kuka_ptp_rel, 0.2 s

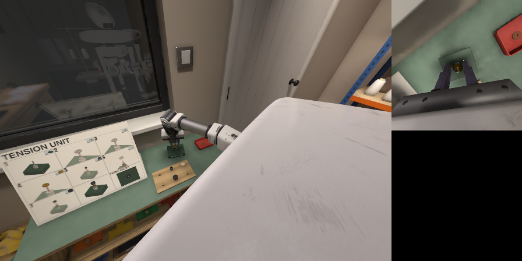R joints 92 96 -94 98 -99 74 -129, 672 -407 81, 23 -21 -95, -68 -73 0, 30. Torso joints 606. Base. Camera 225 -66 609, 50 -60 -62, -76 -64 0

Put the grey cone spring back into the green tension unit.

PTP_REL {A1 0.43, A2 1.54, A3 1.66, A4 0.54, A5 1.77, A6 1.29, A7 -0.15}
GRIP(26.7)
